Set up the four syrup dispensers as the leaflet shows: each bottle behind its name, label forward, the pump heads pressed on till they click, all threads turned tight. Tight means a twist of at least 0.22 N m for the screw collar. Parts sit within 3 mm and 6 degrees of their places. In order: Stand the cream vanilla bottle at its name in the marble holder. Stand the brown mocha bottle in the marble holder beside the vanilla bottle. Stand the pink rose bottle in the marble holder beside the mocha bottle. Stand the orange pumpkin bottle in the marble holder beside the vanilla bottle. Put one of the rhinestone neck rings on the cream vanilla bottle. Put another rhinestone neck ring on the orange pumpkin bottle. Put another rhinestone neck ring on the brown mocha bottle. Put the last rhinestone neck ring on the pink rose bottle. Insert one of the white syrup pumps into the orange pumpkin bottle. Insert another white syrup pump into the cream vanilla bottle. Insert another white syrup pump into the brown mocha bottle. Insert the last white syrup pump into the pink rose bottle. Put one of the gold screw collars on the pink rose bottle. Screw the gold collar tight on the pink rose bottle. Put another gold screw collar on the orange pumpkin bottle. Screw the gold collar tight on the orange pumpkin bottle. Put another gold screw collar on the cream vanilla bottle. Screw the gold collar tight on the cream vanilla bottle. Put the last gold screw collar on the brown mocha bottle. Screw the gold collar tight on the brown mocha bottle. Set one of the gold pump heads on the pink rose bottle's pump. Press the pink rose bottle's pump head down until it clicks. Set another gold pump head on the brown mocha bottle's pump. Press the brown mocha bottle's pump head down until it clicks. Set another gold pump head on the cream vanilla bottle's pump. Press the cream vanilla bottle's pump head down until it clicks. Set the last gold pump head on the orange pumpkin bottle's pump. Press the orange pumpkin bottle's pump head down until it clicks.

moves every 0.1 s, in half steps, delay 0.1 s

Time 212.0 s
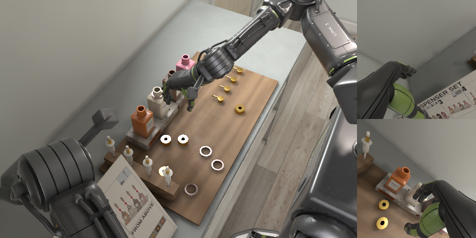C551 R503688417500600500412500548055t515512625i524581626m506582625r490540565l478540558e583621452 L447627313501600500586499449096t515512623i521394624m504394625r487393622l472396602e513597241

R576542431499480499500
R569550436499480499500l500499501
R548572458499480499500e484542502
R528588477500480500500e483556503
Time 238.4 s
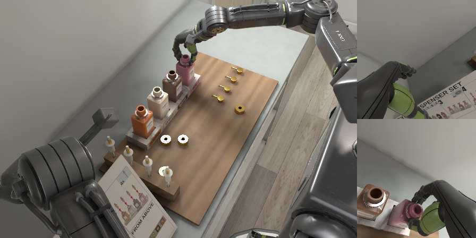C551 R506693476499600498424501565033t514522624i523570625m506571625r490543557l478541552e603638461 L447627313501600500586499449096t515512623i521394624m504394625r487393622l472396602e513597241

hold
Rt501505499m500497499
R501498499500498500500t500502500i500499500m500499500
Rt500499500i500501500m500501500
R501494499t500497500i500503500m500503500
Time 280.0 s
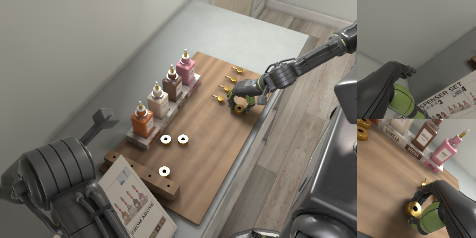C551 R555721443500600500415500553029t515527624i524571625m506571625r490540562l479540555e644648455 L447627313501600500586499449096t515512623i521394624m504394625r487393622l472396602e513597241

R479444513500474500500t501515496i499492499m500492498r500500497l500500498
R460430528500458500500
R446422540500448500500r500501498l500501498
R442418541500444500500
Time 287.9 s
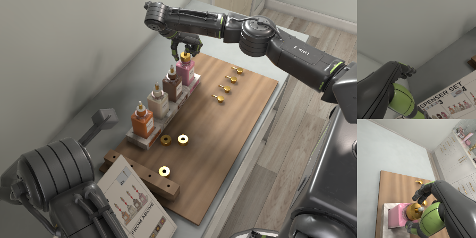C551 R506688476500600500588500547046t515516624i524577625m506577625r490540563l479539557e555639438 L447627313501600500586499449096t515512623i521394624m504394625r487393622l472396602e513597241

Rr500500502l500500502
R506500500r500500502
hold
R506498500
hold
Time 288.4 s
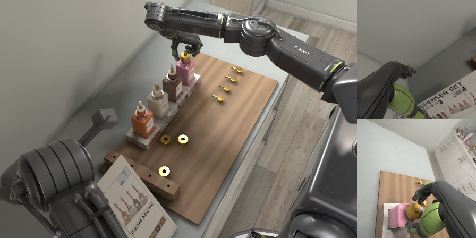C551 R506688477500600500588500547046t515516624i524577625m506577625r490540566l478540559e556640438 L447627313501600500586499449096t515512623i521394624m504394625r487393622l472396602e513597241

hold
Re493492493
hold
R504496498500502500500
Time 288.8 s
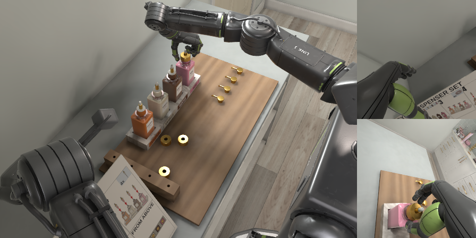C551 R506688477500600500588500547046t515516624i524577625m506577625r490541566l478540559e556639438 L447627313501600500586499449096t515512623i521394624m504394625r487393622l472396602e513597241

R503496497500498500500
R503500497500472500500
R504498498500442500500
R506496500500420500500
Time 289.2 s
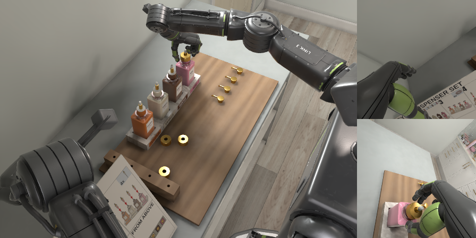C551 R506688476500600500580500559046t515516624i524577625m506577625r490541566l478540559e558638440 L447627313501600500586499449096t515512623i521394624m504394625r487393622l472396602e513598241

R506498500500408500500e576478553
R504500501499402501500
R503498500499402501500
R503500497499402501500e586496537
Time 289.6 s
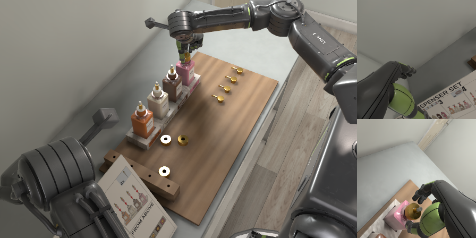C551 R507688476500600500522500597046t515516624i524577625m506577625r490541566l478540559e575633452 L447627313501600500586499449096t515512623i521394624m504394625r487393622l472396602e513597241

R501498499499402501500
R503498500499402501500
R503498500499404501500e576512519
R504498498499406501500
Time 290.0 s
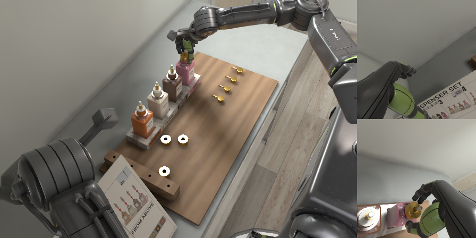C551 R507688476501600500449501586046t515516624i524577625m506577625r490541566l479540559e594634459 L447627313501600500586499449096t515512623i521394624m504394625r487393622l472396602e513597241

R503498500500410503500
R501498501500416503500
R501498501499422501500
R503498500499424501500e499514501
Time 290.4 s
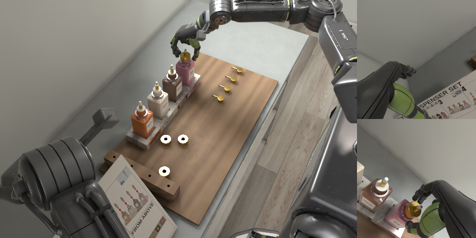C551 R507688476501600501407500536046t515516624i524577625m506577625r490541566l479540559e605637461 L447627313501600500586499449096t515512623i521394624m504394625r487393622l472396602e513597241

R503496500499424501500
R501496501499424501500e469530498
R503498500500418500500e448542494 Le499504501
R503498500501408501500t500501500
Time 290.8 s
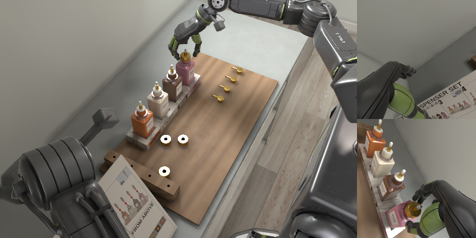C551 R507688476501600500402501479046t515516624i524577625m506577625r490541566l479540559e602642461 L447627313501600500586499449096t515512623i521394624m504394625r487393622l472396602e513597241

R501498499501410501500t500512500i500489500m500489500
R501498499500420500500
R501498499500446500500t500511500i500490500m500489500
R503498497t501504498i499500499m500501499r500500499
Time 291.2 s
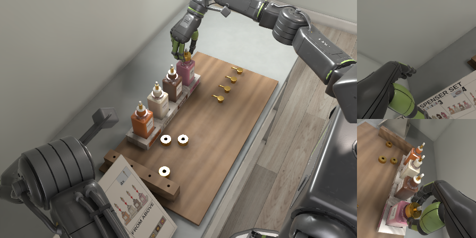C551 R507688476500600499433499426031t515524625i524569626m506569625r490541566l479540559e584645457 L447627313501600500586499449096t515512623i521394624m504394625r487393622l472396602e513597241

R506498500t501516495i499495498m500497497r500500497l500500498
Rt502527490i498490496m499491495l501500497
R503496500500518500500t502524492i499488497r500500497
R501496499500544500500t502525492i498484496m500486496r500500497l501501498
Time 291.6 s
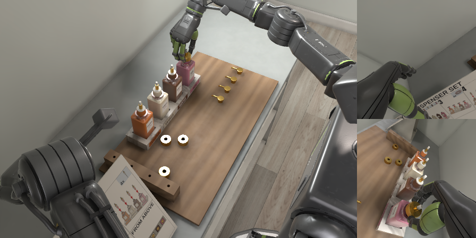C551 R507688476500600500435500424028t515527623i523571625m506570624r490540563l479540557e580645455 L447627313501600500586499449096t515512623i521394624m504394625r487393622l472396602e513597241

R503496497500568500500t502521493i499485496m500487496r500500497l500500498e583500529
R504498498500584500500t503525492i498484496m500486496r500500497l500500498
R504498498500590500500i498485496r500500497l500500498
R503498497500586500500l500501498
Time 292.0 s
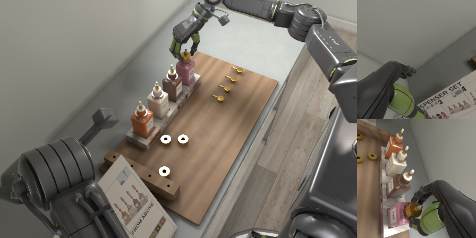C551 R507688476500600500405500468028t514527623i524569625m506569625r490540560l479540554e597645460 L447627313501600500586499449096t515512623i521394624m504394625r487393622l472396602e513597241

R500500497500582500500r500501498l500501498
R499500499500582500500e521478501
R501500499500580500500
R501500499500578500500r499501499l500501499
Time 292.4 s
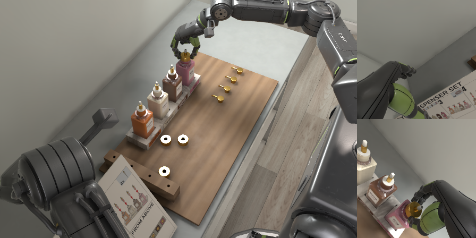C551 R507688476500600500404500530028t514526624i524569625m506569625r491541557l479541552e606642461 L447627313501600500586499449096t515512623i521394624m504394625r487393622l472396602e513597241

R501500499500562500500
R501500499500544500500
R501500501501536499500t503524493i498487497m499489496r500501499l500500499
R501500501501534499500t504525492m499488496
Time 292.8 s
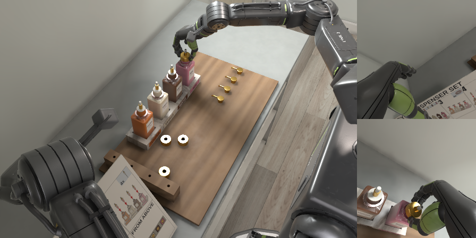C551 R507688476500600500425500567028t514526624i524569625m506569625r490542557l478542551e603640461 L447627313501600500586499449096t515512623i521394624m504394625r487393622l472396602e513597241

R503500500500532500500t504527491i498486496r500501499
R503500500500532500500
R500502500499548499500t503524492i499487496m500489496
R500502500499578499500t503525492
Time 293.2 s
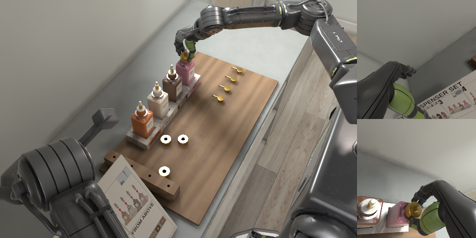C551 R507688476500600500446500584028t515526624i524569625m506568625r490543556l478542551e599640460 L447627313501600500586499449096t515512623i521394624m504394625r487393622l472396602e513597241

R501502501501598499500t503527491i498486496m500488496
R500502500501606499500e403496466
R500502500501594499500
R503500500500566497500
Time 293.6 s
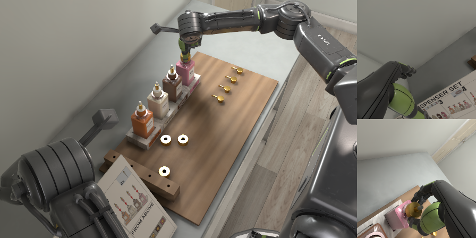C551 R506688476500600500515500599028t514526624i524569625m506568625r490543556l478542551e582639456 L447627312501600500586499449096t515512623i521394624m504394625r487393622l472396602e513597241

R504500501499544499500
R504500501500536500500
R503500500500536500500
R503502500500536500500
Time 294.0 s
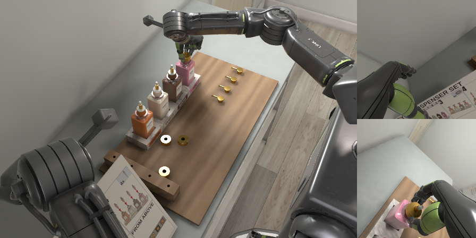C551 R506688476500600500548500588028t514526624i524569625m506569625r490543556l478542551e572640451 L447627313501600500586499449096t515512623i521394624m504394625r487393622l472396602e513597241

R503502500500542500500t504520494i499490497m500491496e462488473
R504502501500558500500t504521494
R504500501500570500500t503523493i498488497m500490496e433500445
R503500500500554500500t501511498i499494499m500495499
